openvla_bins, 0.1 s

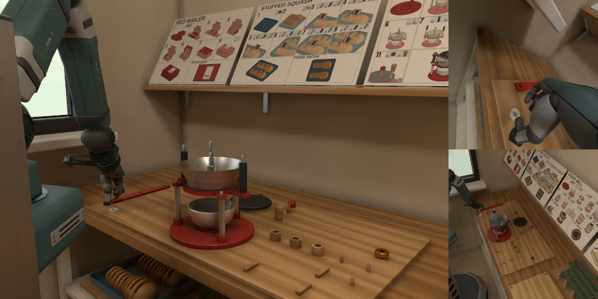R -317 154 1090, 0 98 18, 8 -18 98, 22, tips 16 21 106, 17 73 107, 6 43 74. Base. Camera 382, 0 -98 -18

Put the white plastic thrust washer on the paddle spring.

128 131 129 128 128 128 62 128 128 128 128 128 128 128 128 128 128 128 128
